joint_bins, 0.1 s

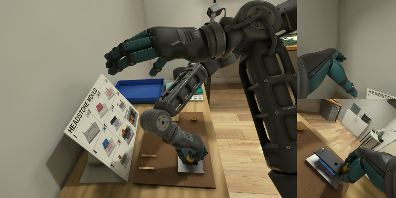R joints 62 13 -89 64 92 -102 -138, 447 -71 900, 0 0 -100, -98 -20 0, 31, tips 15 24 125, 24 70 125, 6 70 125, -10 41 66. L joints 37 5 -48 121 -41 -95 81, 558 30 1296, 81 -15 -57, -52 -64 -57, 96, tips 15 12 123, 21 -106 124, 4 -106 125, -13 -107 122. Torso joints 559. Camera 465 371 1435, 18 -83 -53, -98 -14 -13

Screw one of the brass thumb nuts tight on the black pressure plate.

128 128 128 128 128 128 128 59 128 130 128 128 126 128 128 126 128 128 128 128 128 128 128 128 128 128 128 255 128 128 128 128 128 128 128 128 128 128 128 128 128
